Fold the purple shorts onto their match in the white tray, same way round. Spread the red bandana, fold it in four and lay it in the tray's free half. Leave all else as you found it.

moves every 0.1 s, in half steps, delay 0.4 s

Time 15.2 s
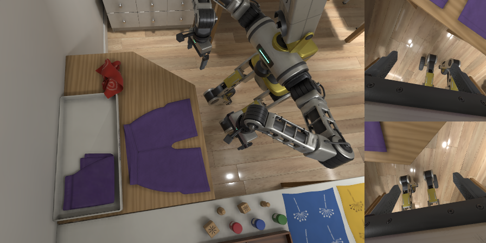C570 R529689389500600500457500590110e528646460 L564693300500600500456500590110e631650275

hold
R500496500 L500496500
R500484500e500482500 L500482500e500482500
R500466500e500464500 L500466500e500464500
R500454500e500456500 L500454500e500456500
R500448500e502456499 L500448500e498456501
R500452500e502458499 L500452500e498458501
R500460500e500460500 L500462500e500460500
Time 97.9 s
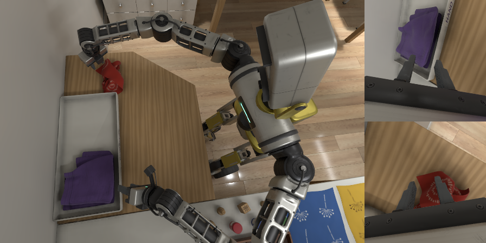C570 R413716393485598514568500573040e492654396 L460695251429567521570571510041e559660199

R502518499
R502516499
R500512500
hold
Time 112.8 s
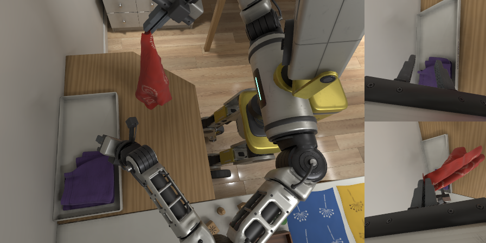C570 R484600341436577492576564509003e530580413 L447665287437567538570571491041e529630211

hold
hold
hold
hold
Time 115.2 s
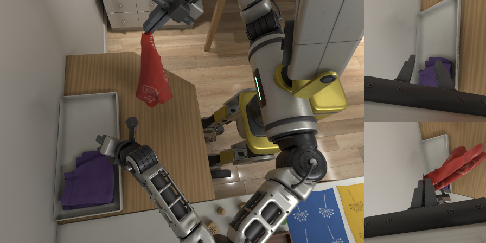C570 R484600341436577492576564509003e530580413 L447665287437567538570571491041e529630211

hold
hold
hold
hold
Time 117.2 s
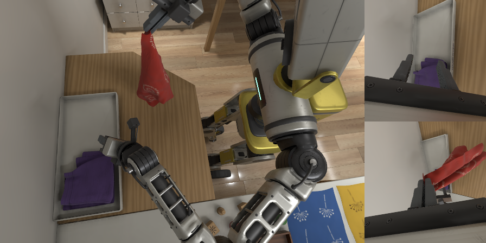C570 R484600341436577492576564509003e530580413 L450665287440569541573568493050e530630210

L535508504515500479500
L535508504513500480500
L536508505513500480500
L538508504515498479500
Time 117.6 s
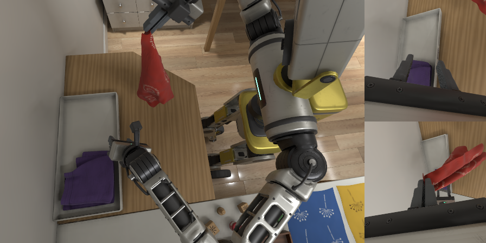C570 R484600341436577492576564509003e530580413 L458667288453573549584554501050e533631208

L537508503515498479500
L535506504515500479500
L535506504516500480500
L535506504516500480500
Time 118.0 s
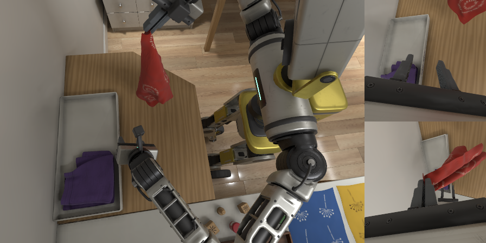C570 R484600341436577492576564509003e530580413 L466669289464574557592540506050e536633205

L535506504515500479500e514504491
L535506504513500480500e514502491
L533506503513500483500
L527506502511500484500
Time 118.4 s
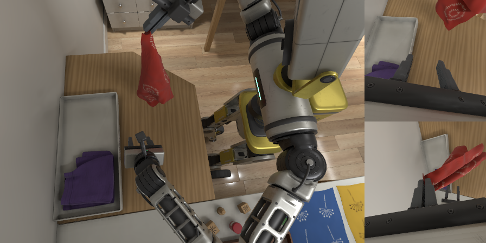C570 R484600341436577492576564509003e530580413 L474671290475571565597524511050e539635203

L521504503509500487500
L515502502506500491500
hold
hold
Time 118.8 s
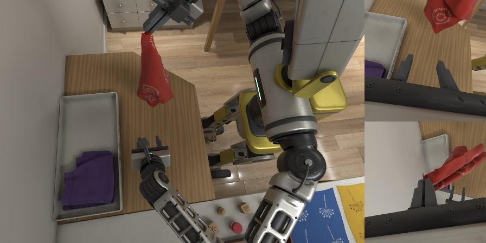C570 R484600341436577492576564509003e530580413 L482672290485567573599508513050e543637201

hold
hold
R500500500501496502500
R500500500504490502500
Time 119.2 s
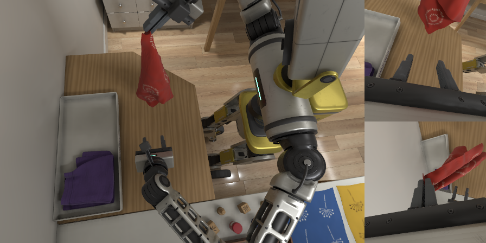C570 R484600341436577492576564509003e530580413 L486672291490564576599500513050e544638200

R500500500506484501500
R500500500508478502500
R500500500508476502500
R500500500508476502500
R500500500508476502500
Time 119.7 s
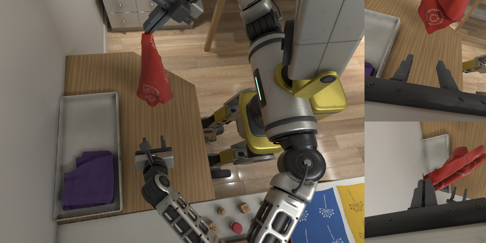C570 R484600341436576491575565513003e530581414 L485672291490564576599500513050e544638200

R500500500508476505500
R500500500508476505500
R500500500508478502500
R500498500508478502500
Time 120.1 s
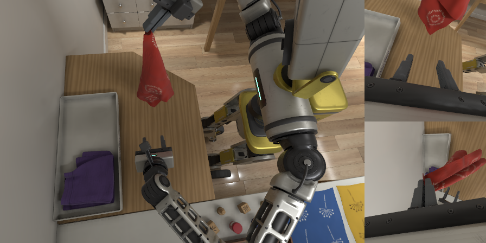C570 R484600341437576484570564532003e530583416 L485672291490564576599500513050e544638200

R500498500508476502500
R500500500508476502500
R500502500509476504500
R500500500509476504500
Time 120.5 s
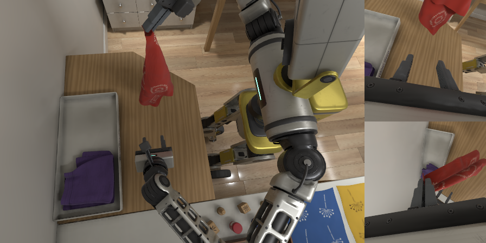C570 R484600341439576478562563547003e529586419 L485672291490564576599500513050e544638200

R500500500507476503500
R500500500507478503500
R500500500508478505500e504504507
R502500499508476505500
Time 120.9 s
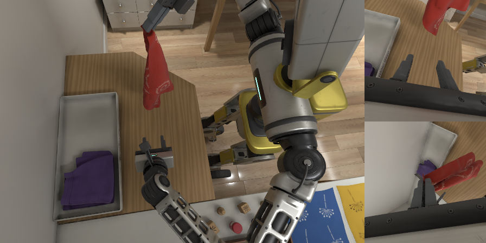C570 R484600341442576472550561561003e529588421 L485672291490564576599500513050e544638200

R500500500506476506500
R498500501506476506500
R500500500506476506500
R502500499506476506500
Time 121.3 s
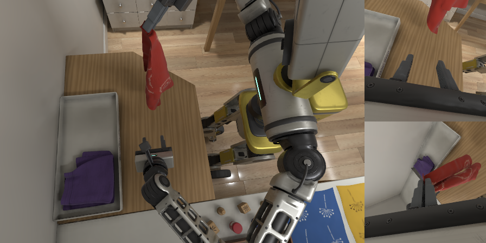C570 R484600341445576466537558572003e529590422 L485672291490564576599500513050e544638200

R500500500506478506500
R498498501506478506500
R500498500508476505500
R502500499508476505500
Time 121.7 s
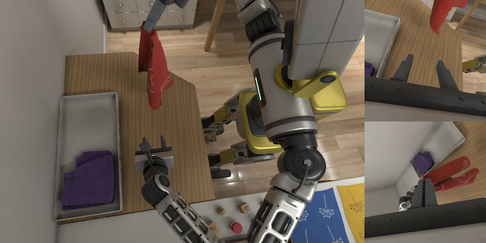C570 R484600341448576460520556580003e529593424 L485672291490564576599500513050e544638200

R499500498506476506500
R500500500506476506500
R500502500506478506500
R500500500506480506500
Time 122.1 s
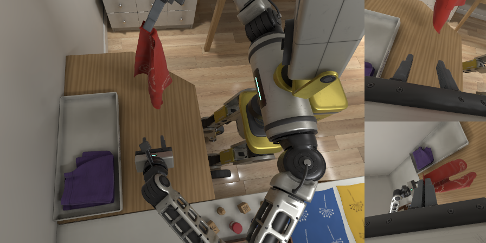C570 R484600341453576455504552585003e529595425 L485672291490564576599500513050e544638200

R500500500505482504500
R500500500504486502500
R500500500502490503500
hold
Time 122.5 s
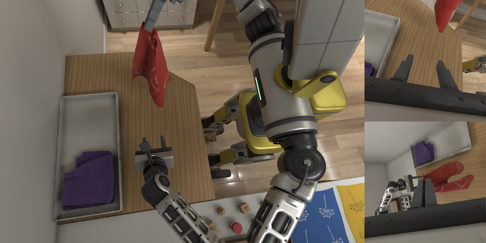C570 R484600341458576451486548587003e528597425 L485672291490564576599500513050e544638200

hold
hold
hold
hold
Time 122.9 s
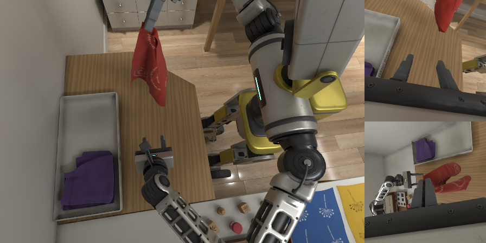C570 R484600341461576449477546586003e527598425 L485672291490564576599500513050e544638200

hold
hold
hold
hold
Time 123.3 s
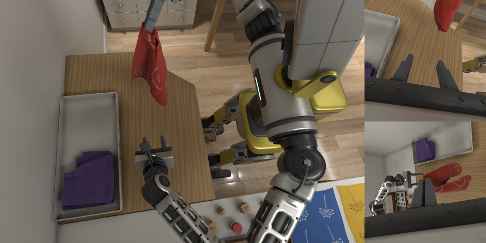C570 R484600341461576449477546586003e527598425 L485672291490564576599500513050e544638200

hold
hold
hold
hold
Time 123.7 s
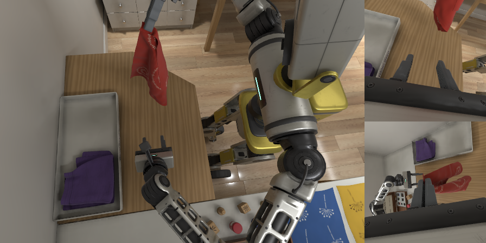C570 R484600341460576449477546586003e527598425 L485672291490564576599500513050e544638200

hold
hold
hold
hold
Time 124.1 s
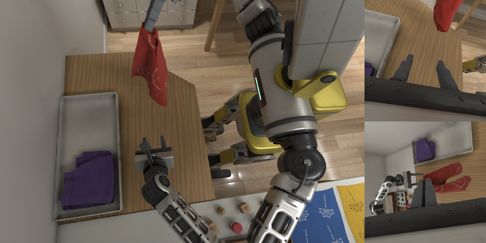C570 R484600341460576449477546586003e528598425 L485672291490564576599500513050e544638200

hold
hold
hold
hold
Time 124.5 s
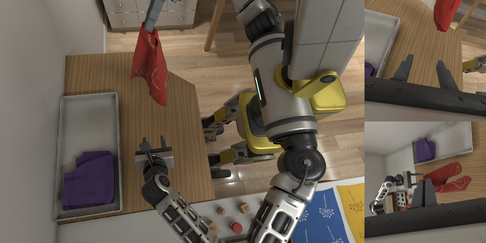C570 R484600341460576449477546586003e527598425 L485672291490564576599500513050e544638200

hold
hold
hold
L498498504503504498500
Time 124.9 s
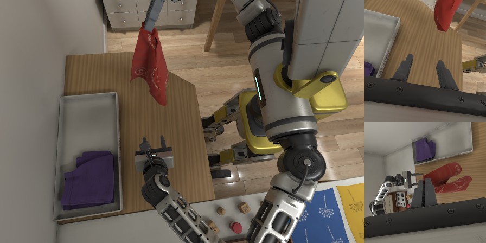C570 R484600341460576449477546586003e527598425 L485672291490564576599500513050e544638200

L495496510506510498500
L492494517507516500500
L488492522509518499500
L486492523511520498500
L487492520511520498500
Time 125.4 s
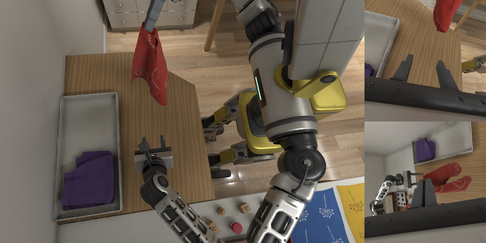C570 R484600341460576449477546586003e527598425 L485672291492563577599500511050e544638200

L487492520511520498500
L488490522511518498500
L486492523511518498500
L485492521511520498500
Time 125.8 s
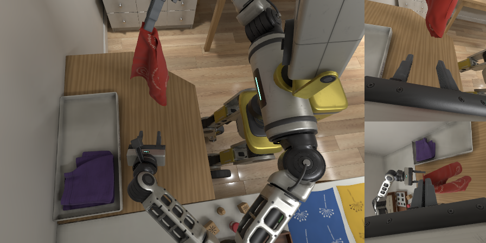C570 R484600341460576449477546586003e527598425 L482670296504558582600498497050e538641205

L487490520511520498500
L487490520512520500500
L487490520512520500500e469500541
Re504494500 L487492520511518498500
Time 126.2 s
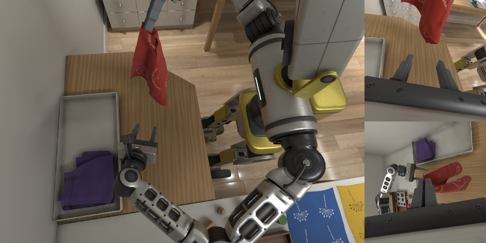C570 R484600341460576449477546586003e527598425 L479668301517551585598498482050e531644212

L487492517508516497500
L491494515508514497500
L493494511507512500500
L495496508504508500500
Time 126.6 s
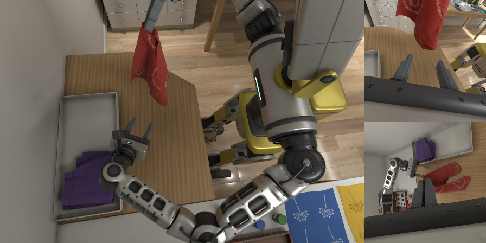C570 R484600341461576449477546586003e527598425 L477666305530543585594499467050e524645222

L498498504
hold
hold
hold
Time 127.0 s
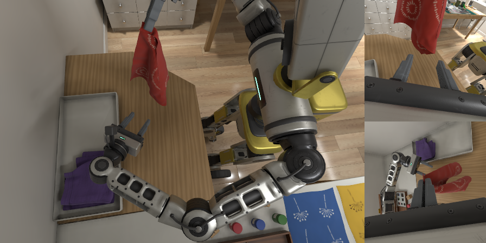C570 R484600341460576449477546586003e528597425 L475665308539538584590500457050e518646230

R503500498500496500500 L499498498500502500500
R508500495500492500500 L501496497500504500500
R512500490500488500500 L502494496500504500500
R518500487500484500500 L503492493500506500500
R519500486502482499500 L503492493500506500500
R520500487500482500500 L503492493500506500500
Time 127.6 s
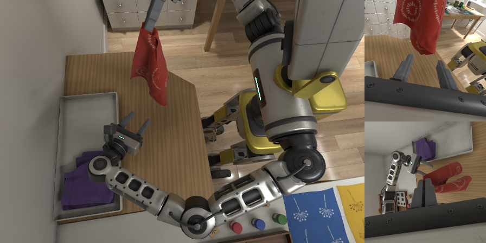C570 R484600341461576449476546586003e528598425 L474665308541538583590500456050e518645232

R519500486500484500500 L505494492500508500500
R519500486500484500500 L505492492500508500500
R519500486500482500500 L503492493500506500500
R519500488500482500500 L503492493500506500500
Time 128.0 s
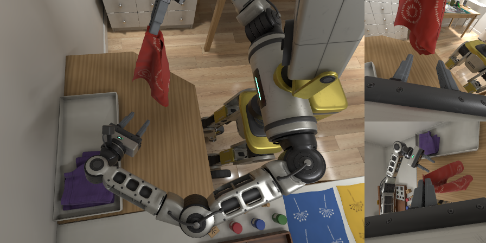C570 R488600339467577445467545583003e527598425 L475663307544538582588500453050e517644233

R519500488500484500500 L503494493500506500500
R519500488500484500500 L503494493500506500500
R519500486500484500500 L503492493500506500500
R519500486500484500500 L503492493500508500500
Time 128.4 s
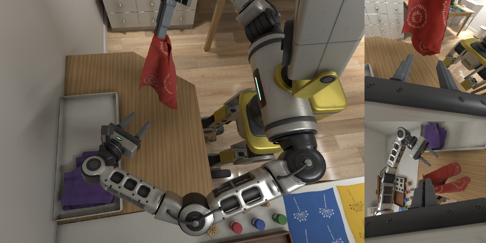C570 R491600336473577442459545579003e526599424 L476662305548538579586500449050e516643234

R520500487500482500500 L503492493500506500500
R519500488500482500500 L503494493500506500500
R519500488500484500500 L504492491500506500500
R519500488500484500500 L504492491500506500500
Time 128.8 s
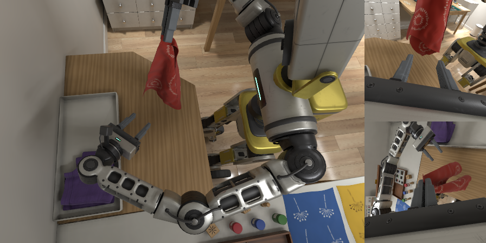C570 R496600333481577439448545572003e524599423 L476660304552538577583500444050e515642235

R520500487500484500500e497496495 L503492493500506500500
R520500487500484500500 L503494493500508500500
R517498489500484500500 L503494493500506500500
R514500491500486500500 L501494494500504500500
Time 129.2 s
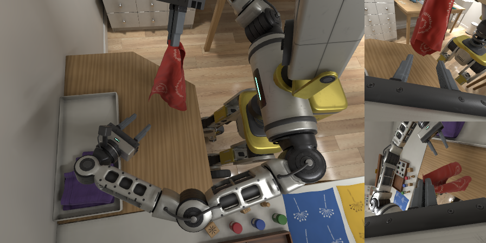C570 R500600330489577437439545565003e523600421 L477658302555537574580500440050e514641236

R510500494500490500500 L502496496500504500500
R508500495500494500500 L502498499500504500500
hold
L499498498
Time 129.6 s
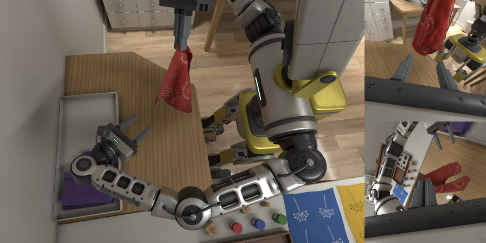C570 R504600328497577436432545557003e521599419 L478657301559537572577500437050e514639238

R500500500
L500500500
hold
hold
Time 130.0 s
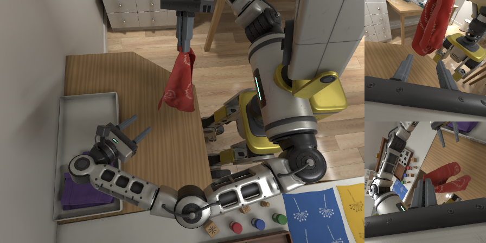C570 R506600326500577436429545554003e520599418 L478656300560537570576500435050e513639239

hold
hold
hold
hold
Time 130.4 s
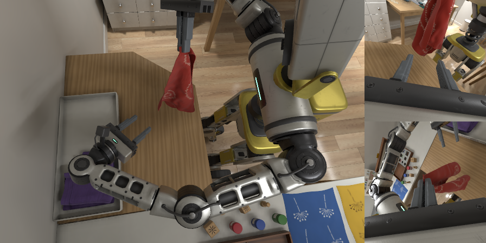C570 R506600326500577436429545554003e520599419 L478656300560537570576500435050e513639239

hold
hold
hold
hold
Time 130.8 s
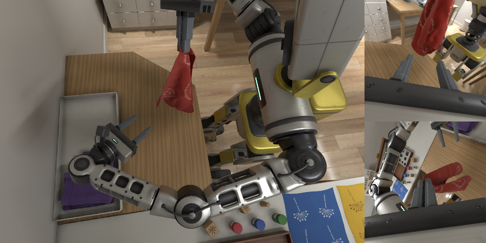C570 R506600326500577436429545554003e520599419 L478656300560537570576500435050e513639239

hold
hold
hold
hold
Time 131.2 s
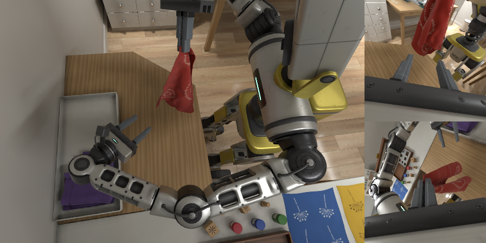C570 R506600326500577436429545554003e521599419 L478656300561537570576500435050e513639239

hold
hold
hold
hold
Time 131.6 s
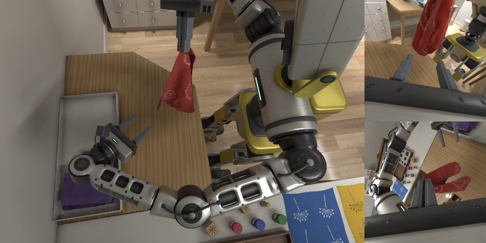C570 R506600326500577436429545554003e521599419 L478656300561537570576500435050e513639239

hold
hold
hold
hold
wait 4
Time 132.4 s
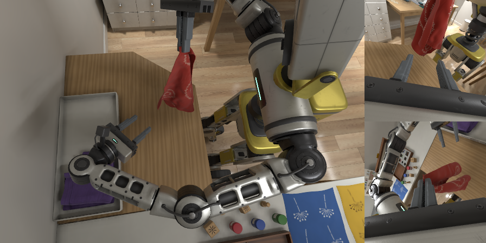C570 R506600326500577436429545554003e521599419 L478656300561537570576500435050e513639239

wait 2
L504500507500500500494
L507500512500498500500
L510502520502496499500
L513504525
L514506526502498499500e506506491
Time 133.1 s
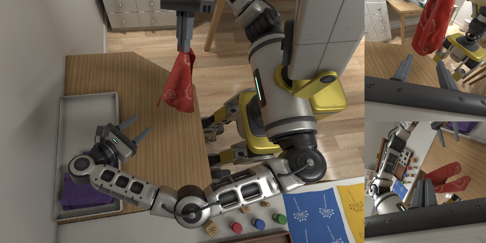C570 R506600326500577436429545554003e520599419 L478656300560537570576500435050e513639239

L514504526502496499500
L516504525502496499500
L516506525502496499500
L516506525
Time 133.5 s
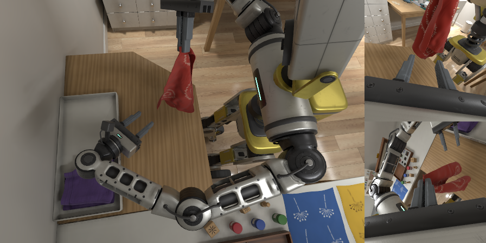C570 R506600326500577436429545554003e520599419 L481657305559537572577500436044e514641237

L516506525502498499500
L516508525
L517510523
L517510523
